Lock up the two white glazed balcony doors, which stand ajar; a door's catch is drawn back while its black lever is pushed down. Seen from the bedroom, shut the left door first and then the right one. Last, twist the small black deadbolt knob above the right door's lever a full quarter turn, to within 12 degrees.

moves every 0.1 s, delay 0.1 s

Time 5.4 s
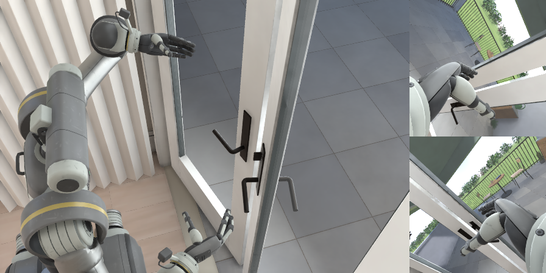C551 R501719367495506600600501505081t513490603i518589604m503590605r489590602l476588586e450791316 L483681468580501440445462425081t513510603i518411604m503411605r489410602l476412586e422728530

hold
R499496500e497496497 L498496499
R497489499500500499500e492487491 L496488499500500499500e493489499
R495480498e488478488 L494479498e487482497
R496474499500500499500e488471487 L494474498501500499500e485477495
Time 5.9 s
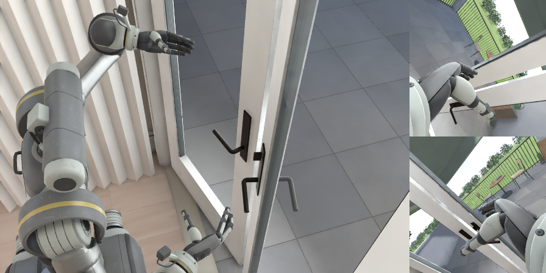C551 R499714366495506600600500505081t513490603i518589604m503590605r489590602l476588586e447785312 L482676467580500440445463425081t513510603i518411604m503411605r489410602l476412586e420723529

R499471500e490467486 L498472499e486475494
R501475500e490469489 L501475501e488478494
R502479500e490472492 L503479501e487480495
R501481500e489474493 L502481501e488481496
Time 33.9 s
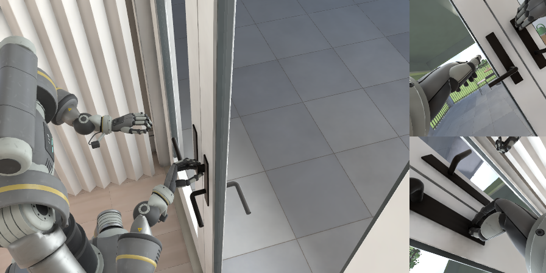C551 R494759425596500529472480594008t513527604i518547605m504548605r489550603l476547592e443761313 L446780475570571495429568481000t554420567i520432588m504430593r489434589l473443577e335739511

R500499502518500505500i500495500m500497500
R500499502518500505500t502514496i500494498m500498499r500497499
R500500501517500505500t504529488i499488494m500495497r500495498
R500500501518500505500t506538480i499484490m500492495r501494498
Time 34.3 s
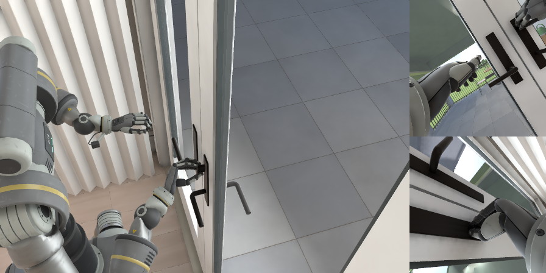C551 R494758426596500529474454585004t512528604i518543605m504547605r489550603l477544592e432770318 L446780475570571496429568481000t554420567i520432588m504430593r489434589l473443577e335739511

R499499502520500506500t505534481i498483490m500491495r501493497
R499498502522500506500t505534482i498480489m501489495l500498500 L500500500
R499498502526500507500t505533482m501489495r500495498
R498497503530500508500r500496499
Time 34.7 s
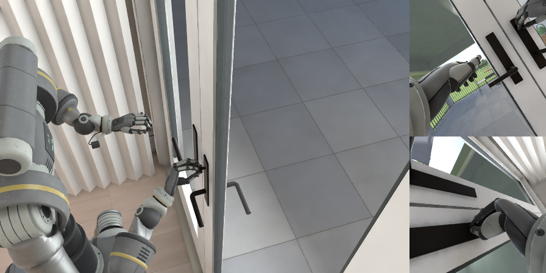C551 R493758426596500529480426565002t513530604i518544605m504546605r489548602l477542592e431773323 L446780475570571496429568481000t554420567i520432588m504430593r489434589l473443577e335739511

R499497503533500509500
R499496502535500510500
R499496502535500510500
R499496502533500509500
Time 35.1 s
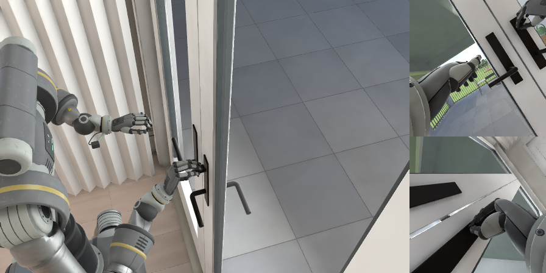C551 R493756427596499528493402520002t513530604i518544605m502546605r489547602l477542592e429777333 L446780475570571496429568481000t554420567i520432588m504430593r489434589l473443577e335739511

R499496502529500508500
R499497502524500507500
R499497501517500505500
R499498501511500503500
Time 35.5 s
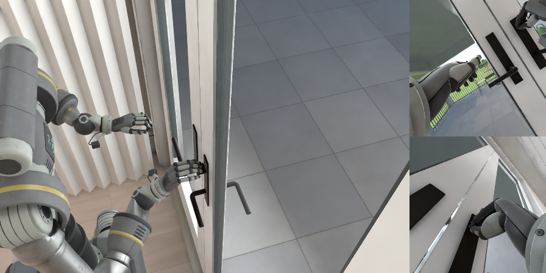C551 R493756427596499528504401485002t512529604i518543605m502546605r489548602l477542592e426780342 L447780475570571496429568481000t554420567i520432588m504430593r489434589l473443577e335739511

R499498501506500502500
hold
Rt507535480i498482490m502489494r501494498
hold
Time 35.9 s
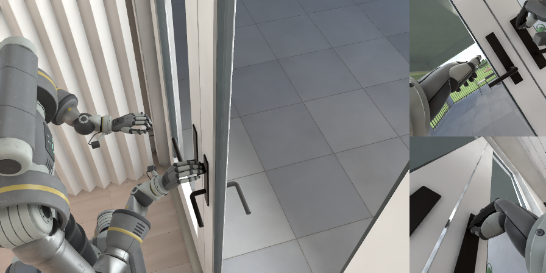C551 R493755427596500528505402480002t511529604i518542605m503546605r489549603l477542592e425780344 L447780475570571496429568481000t554420567i520432588m504430593r489434589l473443577e335739511

Rt505527488i498486493m501492496r501495498
R499498501497500499500t501510497i500495498m499497499r500498499
R498499501494500499500t500499500i500501500m498500500r499500500
R497499500494499499500m499501500r500501500l500501500
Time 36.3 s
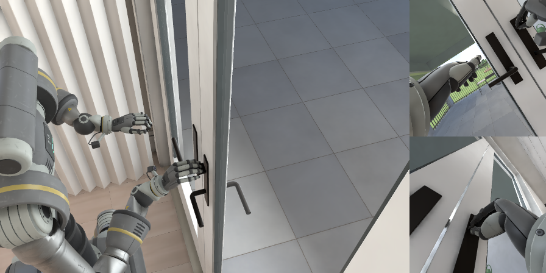C551 R493755427596500528504401484005t510527605i519543605m503546605r489549602l477542592e425780343 L446780475570571496429568481000t554420567i520432588m504430593r489434589l473443577e335739511

R496500499494500498500t501500499i500501500m499502500r500502500l500502500
R492500497496500499500i500501500r500503500
R486500494t501499499i500503500m500504500r500504500l500504500
R480499488498500505500t501496500i500508500m500507500r500506500l500508500
